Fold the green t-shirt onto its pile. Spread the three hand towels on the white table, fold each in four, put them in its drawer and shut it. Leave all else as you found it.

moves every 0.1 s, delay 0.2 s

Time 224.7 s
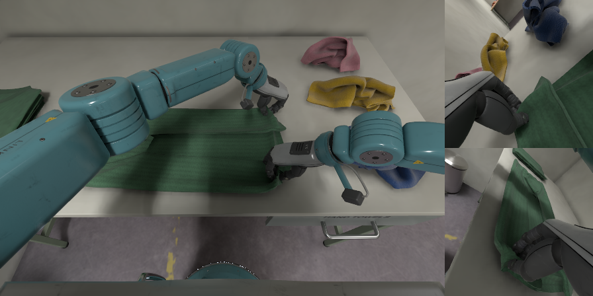C557 R534615303500600500409500541002t518542623i525559625m505559625e623554267 L533615354498600508403500475002t514459622i516442624m504443624e458557298 E500557

R497480499 L497479501i500521491e491487504
R496479500 L496479501t503473487
R493477500 L494477500
R492476500 L492476500500500500500t501471486i492517492m501509496e487485505
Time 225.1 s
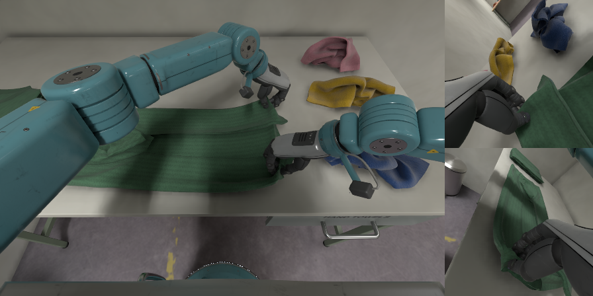C557 R533606302500600500409500541002t518542623i525559625m505559625e623551268 L532606354498600508403500475002t518460623i526444625m504443624e455553300 E500557

R489473500 L489473501e485482505
R487471500 L487472501
R484470500 L484471500
R482471500 L482471500
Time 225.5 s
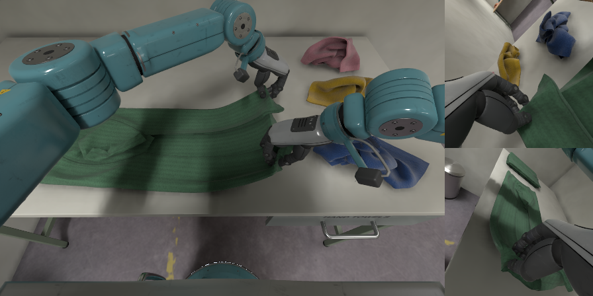C557 R530597303500600500409500541002t518542623i525559625m505559625e621547272 L529596355498600509403500475002t519461624i529447625m505443624e450547302 E500557

R481473500e487486519 L481472501
R482474500 L482474501
R481477500 L481477501
R480479500 L480479500
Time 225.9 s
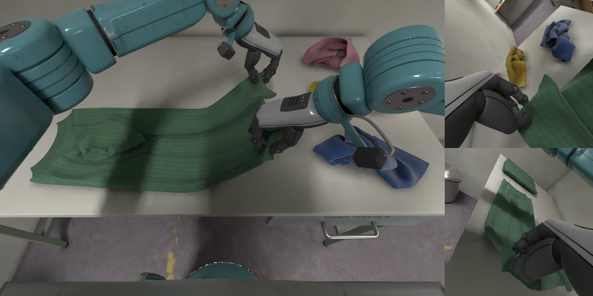C557 R522583302500600500409500541002t518542623i525559625m505559625e616542279 L520583355498600509403500475002t519461624i529446625m505443624e442541304 E500557

R478481500 L478480501
R477481500 L477482501
R477483500 L477484501
R478485500 L478485500e484490499
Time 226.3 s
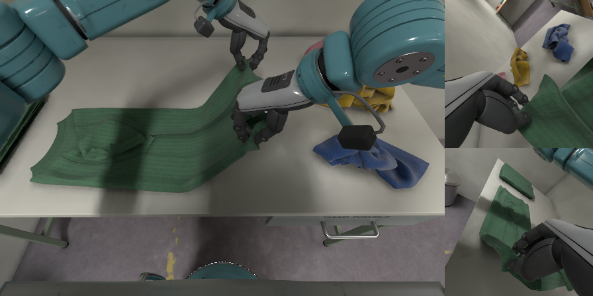C557 R514575302500600500409500541002t518542623i525559625m505559625e608537287 L513575355498600509403500475002t519461624i529446625m505443624e434537304 E500557

R481487500 L482487500
R486490500 L486490500
R492495500 L492494501
hold
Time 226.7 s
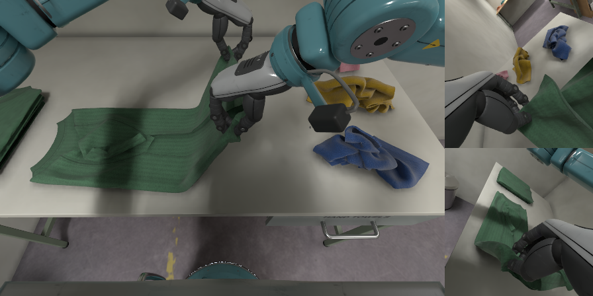C557 R504568303500600500409500541002t518542623i525559625m505559625e599533294 L503568355498600509403500475002t519461624i529446625m505443624e427534303 E500557

L500500500
hold
hold
hold
hold
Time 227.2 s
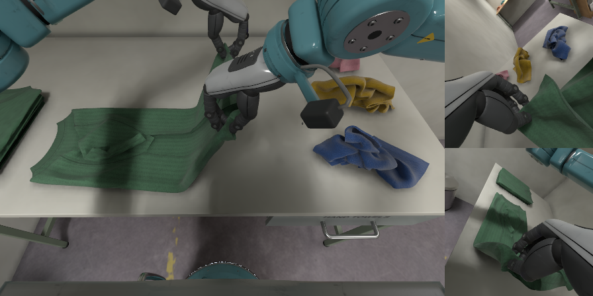C557 R503567303500600500409500541002t518542623i525559625m505559625e597532295 L502567355498600508403500475002t519461624i529446625m505443624e425533303 E500557

hold
B500505500
B500514500
B500526500
B500537501
B500547501
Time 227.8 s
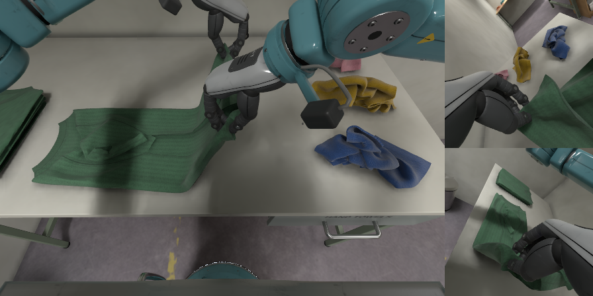C557 R503567303500600500409500541002t518542623i525559625m505559625e596533295 L502567355498600508403500475002t519461624i529446625m505443624e425533303 E500557

B501555501
B501560501
B500563501
B500564501
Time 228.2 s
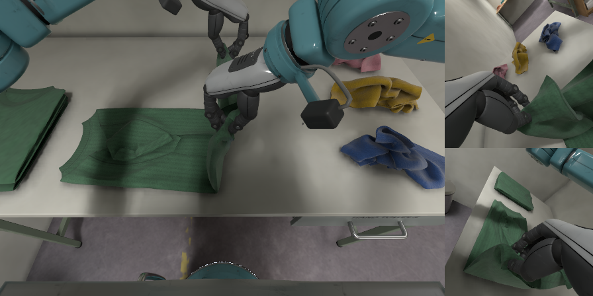C557 R503567303500600500409500541002t518542623i525559625m505559625e596533295 L502567355498600508403500475002t519461624i529446625m505443624e425533303 E500557

R500499499 B500563501
B500560501
B500554501
B501546501
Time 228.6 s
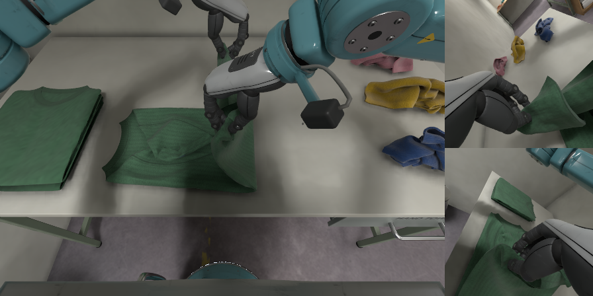C557 R503567303500600500409500541002t518542623i525559625m505559625e597532295 L502567355498600508403500475002t519461624i529446625m505443624e426533303 E500557

B501537501
B500527500
B500516500
hold
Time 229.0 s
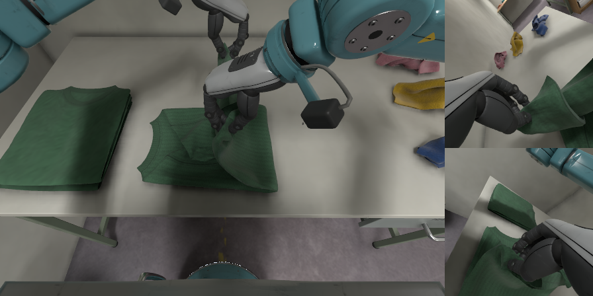C557 R503567303500600500409500541002t518542623i525559625m505559625e595532295 L502567355498600508403500475002t519461624i529446625m505443624e424533303 E500557

hold
hold
hold
hold
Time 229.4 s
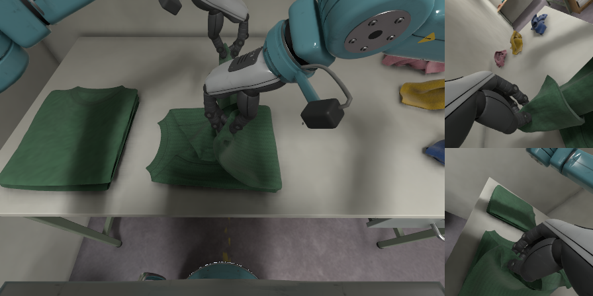C557 R503567302500600500409500541002t518542623i525559625m505559625e596532295 L502567355498600508403500475002t519461624i529446625m505443624e425533302 E500557

hold
hold
hold
hold
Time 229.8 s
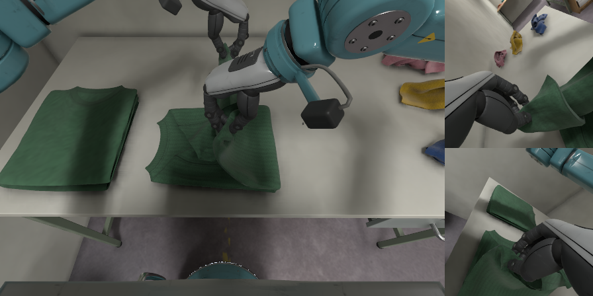C557 R503567302500600500409500541002t518542623i525559625m505559625e597532295 L502567355498600508403500475002t519461624i529446625m505443624e426533303 E500557

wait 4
R495504500499500499500 L496504500500501498500
R490509501499500497500 L491509501500501497500
R486512502498500496500 L486512502501501496500
R485513502498500497500 L485514502501501496500
R484516501499499497500 L484515501500502496500
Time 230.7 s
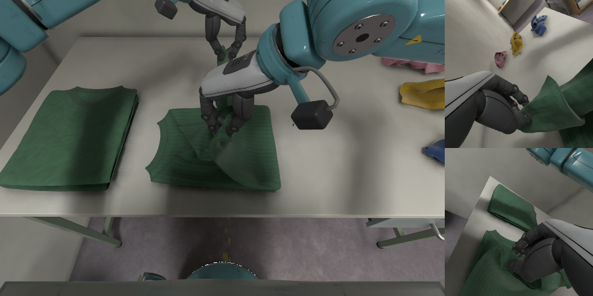C557 R501569303502600499409502541002t518542623i525559625m505559625e594533296 L500569355500600508403502476002t519461624i529446625m505443624e423535302 E500557

R483517502499499497500 L483517501500502496500
R482518502498500496500 L482518502501501496500
R482518502498500496500 L483518502501501496500
R483518502499500497500 L484519501500501496500
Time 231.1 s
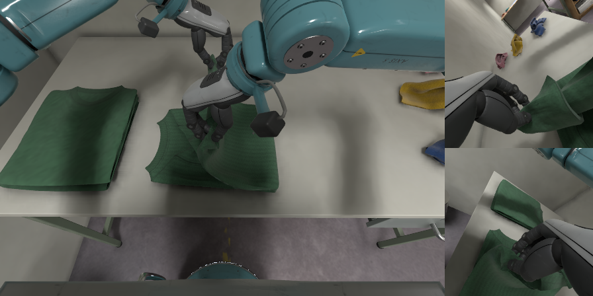C557 R495574303507600497409507540002t518542623i525558625m505559625e585535300 L494574356506599509403507477002t519461624i529446625m505443624e416541300 E500557

R484519502499500497500 L485520501500501496500
R485520501498499496500 L485520502500502496500
R485521502498498495500 L485521502500502495500
R486523502498498495500 L485523502499502495500
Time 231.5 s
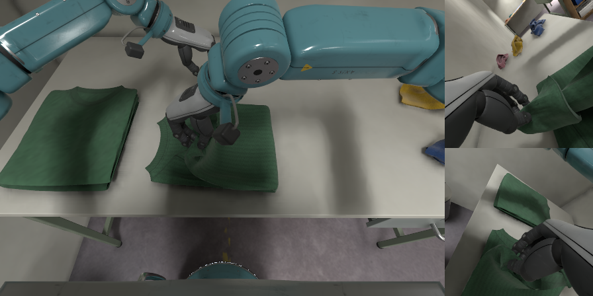C557 R487583304513599494410514540002t518541623i524558625m505559625e576537303 L487583356512599510403514479002t519461623i529446625m505443624e410548297 E500557

R486524502498499495500 L486524502499502495500e494515493
R487523501498499495500 L487524502500502494500e495514493
R489523501497498494500 L488523502500502494500
R490522501497498494500 L490523501499502494500
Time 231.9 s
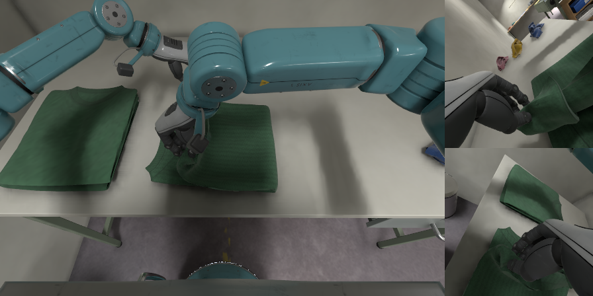C557 R482593305520598491410522538002t518541623i524558625m505558625e566541304 L481593357520598508404521482002t519461623i529446625m505443625e407555294 E500557

R491523501498498494500 L492523501499502495500
R492522502498499494500 L493522502500502495500
R493521501498499494500 L493521502500502495500
R494517501498498494500 L494518501499502494500
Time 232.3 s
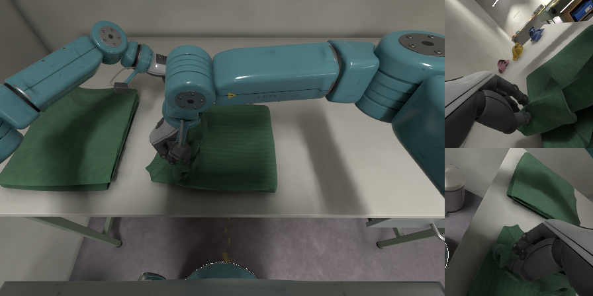C557 R478601305528595488411531535002t518541623i524558625m505558625e557545304 L477602358528596507405528484001t519461623i529446625m505443625e407562291 E500557

R495514501498498494500e483510497 L495513500499501494500
R497508500499499496500 L498507500500501497500
L499503500
R501499500500500500500 Lm499510496
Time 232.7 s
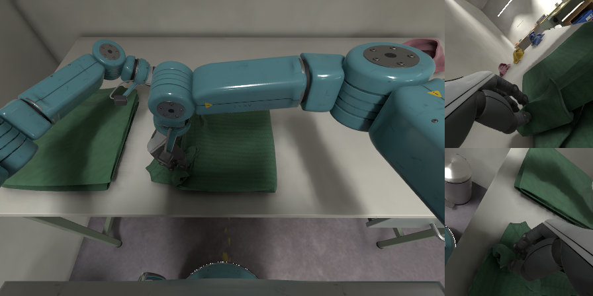C557 R475610306538591486414541531002t518541623i524558625m505558625e550548303 L475610358537593506408537486001t519460623i529446625m505443625e409567290 E500557

hold
hold
Lt501470486i490517492m501510495
hold
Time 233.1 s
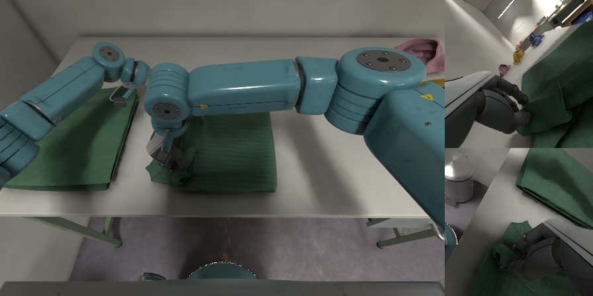C557 R475610306540591486415542531002t518541623i524558625m505558625e549549302 L475610358537593505408537487001t519460623i529446625m504443625e409568290 E500557

R500500500501500502500t501522490i496483493m500492496 L500500500500500501500t501476489i492515493m501508496
R500500500501500504500t499508497i496492498m499497499 L501499501499499503500t500490496i496508496m500504498
R501499499501500504500t498495501i497501500m499501500 L501498501499499505500t499505500i498498499m500497500
R501499499501500504500t498494501i498501500 L501498500499499505500t499504501i499499500m500499501
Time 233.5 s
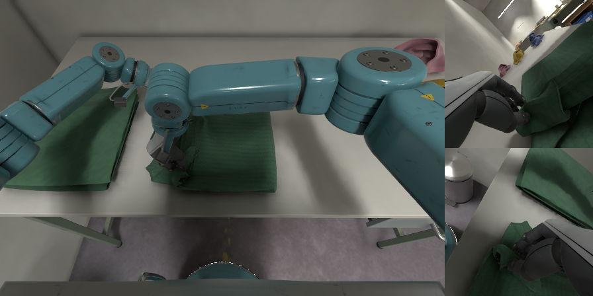C557 R475610306539591486414541531002t518541623i524558625m505558625e549549302 L475610358537593505408537487001t516459623i524444626m504443625e409568290 E500557

R501499500502500505500t499489501i499506500m500506501 L501499500499499505500t499510501i499493500m500493501
R502498500502500505500t499494501i500503500m500502501 L501499500500499505500t499506501i499496501m500497501
R502498500502500505500t500493500i500506500m500506500 L502498500500499504500t500508500i500493500m500493500
R501499500502500505500t500499500i500501500m500501500 L501499500499499504500t500501500i500499500m500499500
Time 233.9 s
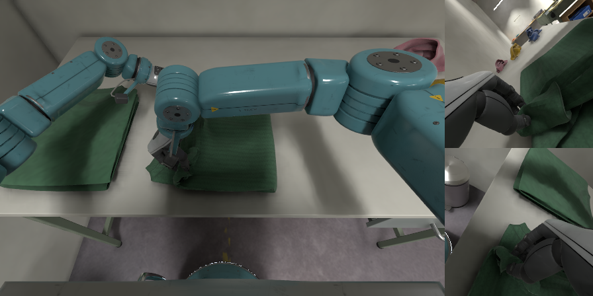C557 R475610306533593488412536532009t515535624i521559625m504559625e553549303 L475610358531595505406531485007t515464624i522442625m504442625e409565291 E500557

R501499499502500505500t500495500i500506500m500506500 L501499500499499505500t501505500i500495500m500495500
R502499500501500505500t500499500i500501500m500501500 L502499500499499505500t501500500i500499500m500499500
R502500500502500505500t500494500i500506500m500506500 L502500500499499505500t500506500i500494500m500494500
R502500500502500506500t500499500i500501500m500501500 L503500500499499506500t500501500i500499500m500499500
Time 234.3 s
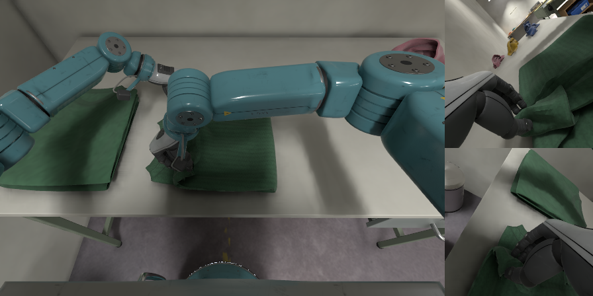C557 R475609306525596491409527533021t515528625i521565625m504565626e558550303 L475609358523597504404524483021t515471625i521436625m504436626e409563292 E500557

R503500500502500506500t500495500i500506500m500506500 L503499500499499506500t500506500i500495500m500494500
R504500500502500506500t500499500i500501500m500501500 L504499500499500506500t500501500i500499500m500499500
R503500500502500506500t500494500i500506500m500506500 L504500500499500506500t500506500i500494500m500494500e504490505
R504500501502500506500t500499500i500501500m500501500 L504501499499499506500t500501500i500499500m500500499
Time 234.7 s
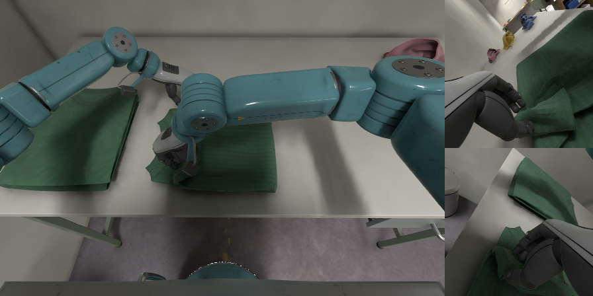C557 R476609306517598494408518534029t515525625i521569625m504569626e563552302 L476609358515599503403515482028t515475625i521432626m504431626e411561293 E500557

R504500501502500506500t500494500i500505500m500506500 L504500499499499506500t500506500i500495500m500495500
R504501500502500506500t500499500i500501500m500501500 L505500499499499506500t500501500i500499500m500499500
R503501501502500506500t500494500i500506500m500506500 L504500499499499506500t500506500i500494500m500494500
R503500501502500505500t501499500i500501500m500500499 L504501498498499507500t500501500i500499500m500499500
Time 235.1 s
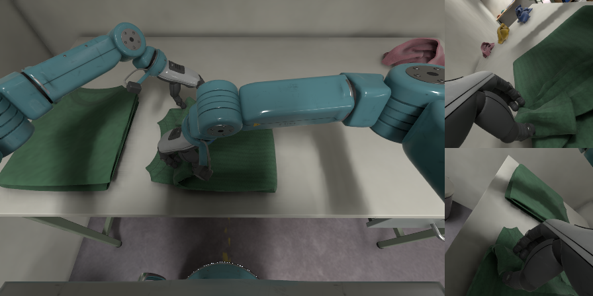C557 R477609306509600497406509534038t515521625i521573626m504573626e569554302 L477609358506600501402506481036t515479625i521428626m504428625e412557295 E500557

R503500501502500505500t501494500i500505500m500505500 L504500499498499506500t500506500i500495500m500494500
R503501501502500506500t500499500i500501500m500501500 L502501499499500506500t500501500i500499500m500499500
R501504501503501507500t500494500i500506500m500506500 L501503498499500507500t500506500i500494500m500494500
R500506502503502508500t500499500i500501500m500501500 L500505498499500507500t500501500i500499500m500499500
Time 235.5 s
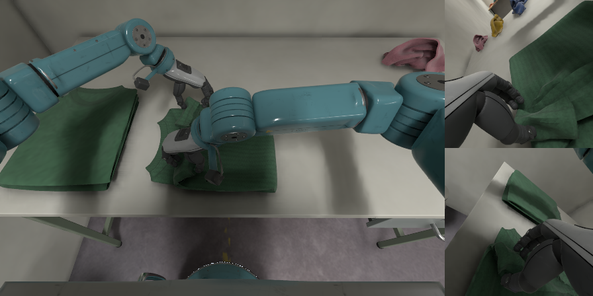C557 R478609306501600500406501534045t515517625i521577626m504577625e574556300 L478610357497600499402497479045t515483625i521424626m504424625e416555297 E500557

R499508502503502509500t500497500i500503500m500503500 L499507498499500507500t500504500i500496500m500496500
R498508502503502509500t500499500i500501500m500501500 L497507498499500507500t500501500i500499500m500499500
R495506502503502506500i500501500m500501500 L495505498499500505500
R492503502t500501500i500499500m500499500 L492502498t501499500i500501500m500501500
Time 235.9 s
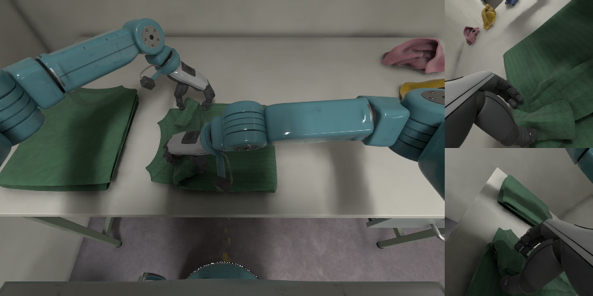C557 R478612307489599504407488536053t515513625i521581626m504581625e579562297 L478612356487599498403487479052t515487625i521420626m504419625e418554299 E500557

R488501502i500499500m501500500 L488501498
R485500502500501500500t500505500i500497500m500498500 L485501498t500498500i500502500m500502500
R482500502t501510499i500494499m500497499 L481501498t500496500i500502500
R480501502t500501500i500499500m500499500 L479501498t500491499i500505499m500503499
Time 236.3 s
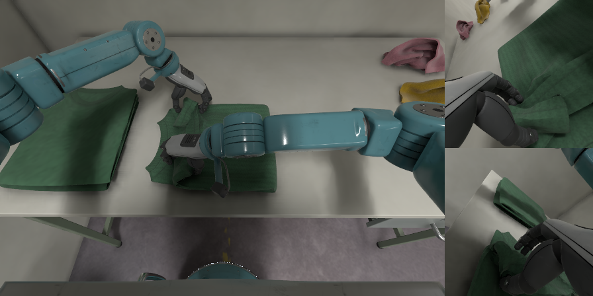C557 R475613308484598507409483537054t515513625i521581626m504581625e577566296 L475613355483598497404482479054t515487625i521419626m504419625e417553298 E500557

R478501502i500499500m500499500 L477501499t500499500i500501500m500501500
R477500501500501500500t500497500m500498500 L476500499t500501500i500501500m500502500
R476500502m500498500 L475500498
R476500502t500502500i500498500 L475500498t500499500i500502500e485496494
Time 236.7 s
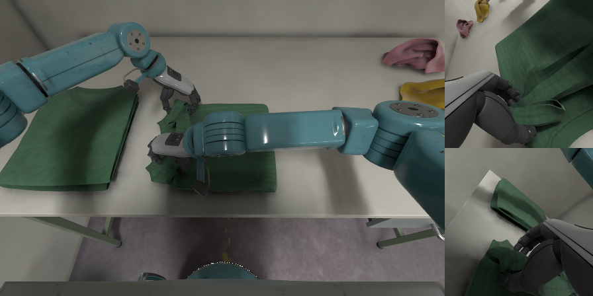C557 R468613309484598507409483538046t515518624i521578625m504579625e569566297 L467613355483598497404482479045t515481624i521423625m504421625e411554296 E500557

R477500501t500504500i500497500 L477500499t500497500
R480500501t500510499i500494499m500498500 L479500500t500499500m500501500
R482500501500501500500t501515497i500490498m500495499 L481501499t500497500i500502500m500502500
R485500501m500494499 L483500499t500499500m500501500
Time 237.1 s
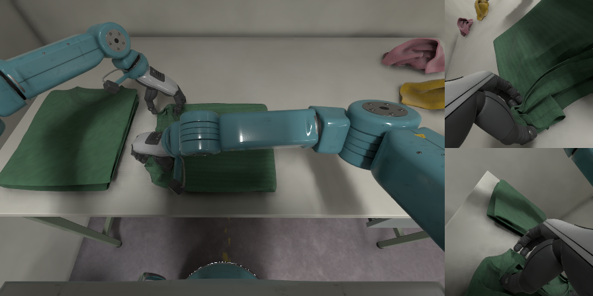C557 R457614310484599507409483539046t515516624i521577625m504578625e559567298 L457613354483598497404483479046t515483624i521423625m504422625e405553293 E500557

R489500501t500494501i500503501m500499500 L488500499t500498500
R493499501500501501500i500507502 L493500500t500501500m500501500
R497496500500504500500t499490502m500502501 L497497500500500499500
R501492499499507498500 L499492500500499498500
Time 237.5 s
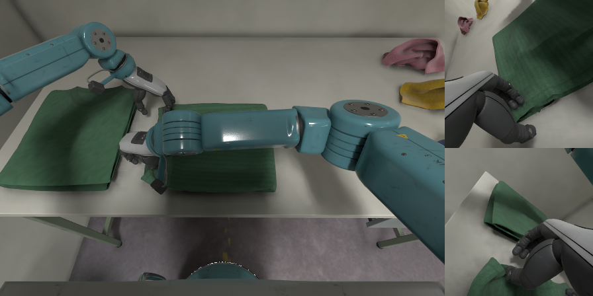C557 R450614310484599507410483540027t516529622i521568624m504573624e552566297 L449613354483598497404483479041t515481624i521425625m504424625e401553291 E500557

R504485498498509497500t500498500i500501500m500501500 L501484500500499497500
R505478498498510497500 L503478500501499497500t500501500i500499500
R506475497498509497500i500501500m500501500 L503475500501499497500
R507474497498509497500t500499500i500501500m500501500e496478508 L502475500500498497500m500499500
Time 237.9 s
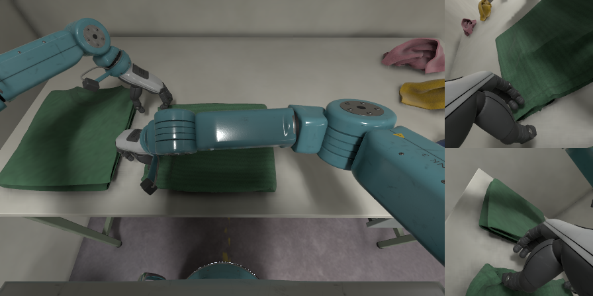C557 R450611310486599507412485546040t515519624i521575626m504575625e551566298 L448611354485599497404484479042t515481624i521425625m504425625e400552290 E500557

R506477498498509496500t500499500e495477507 L502478500500498497500i500499500
R505482498498509496500t500499500e493483504 L502482500501499497500
R503489499499506498500 L501489500
R501496500500503499500
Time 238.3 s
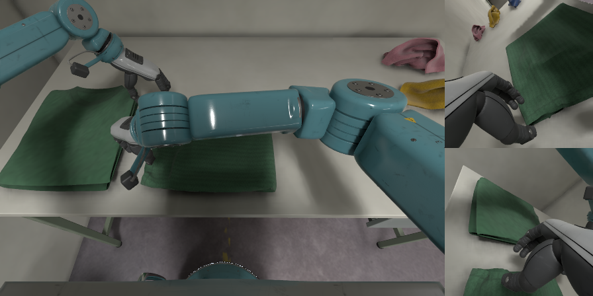C557 R453600309492600505420491559043t515518624i521576626m504576625e549558300 L449600354490599497403489476043t515482624i521424625m504424625e397549290 E500557

hold
hold
R504501499499506500500 L505501499
R509501499498512501500t500499500i500501500m500501500e502498501 L510501500t500501500
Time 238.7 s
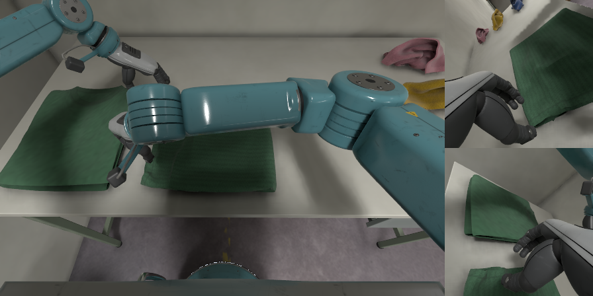C557 R454597309495600505424493564043t515518624i521576626m504576625e548556301 L450597354491600498403491476044t515482624i521424625m504424625e397548289 E500557

R512502500498515501500e503498501 L514502500500500501500
R514501500498515500500 L515501500
R515502499498515500500 L516501500501500501500
R516502499498515500500 L518502501m500499500
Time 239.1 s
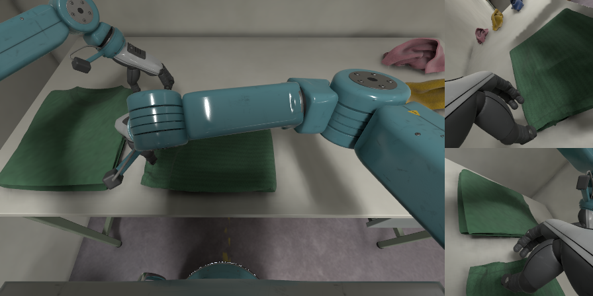C557 R457597308494600503434494574044t515517624i521576626m504577625e549555301 L453598354491600498403491476044t515483624i521424625m504424625e398548290 E500557

R518503499498515500500 L519502501e509497506
R518502499498515500500 L520502500501500501500
R519502498498515500500 L521502500
R520503498498515500500t500499500e507500501 L522503500t500501500i500499500
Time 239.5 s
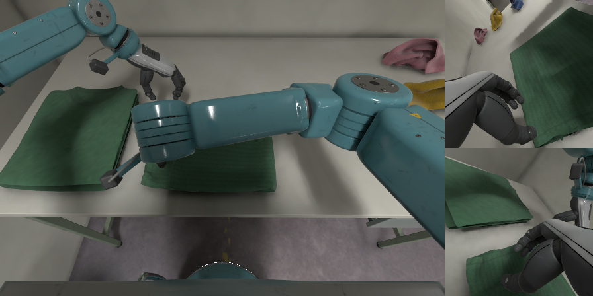C557 R463598308494600502449496586045t515517624i521577626m504577625e550557301 L460598354490599499403490476045t515483624i521424625m504423625e402548293 E500557

R521503499498515500500e508493503 L523503500
R522502499497515500500e508488504 L524502501501500501500
R523502499497515500500e509487504 L525502501
R523503499498515500500i500501500m500501500e509488503 L525503500
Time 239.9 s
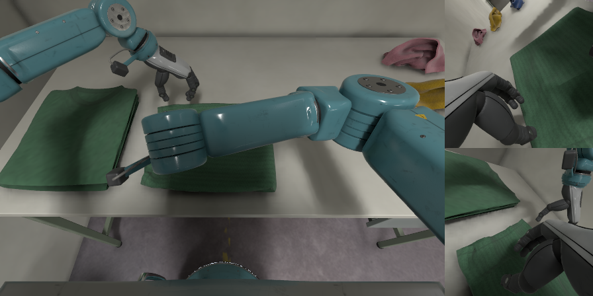C557 R471599307494600500470498595045t515517624i521577626m504577625e553557301 L469599354489599500404489476045t515483624i521423625m504423625e407548295 E500557

R523503499498515500500e508488503 L525503500501500501500
R524503498498515500500e509488503 L525503500
R524503498498515500500e509488503 L526502501
R524503499497515500500e509488502 L527502501501500501500i500499500m500499500
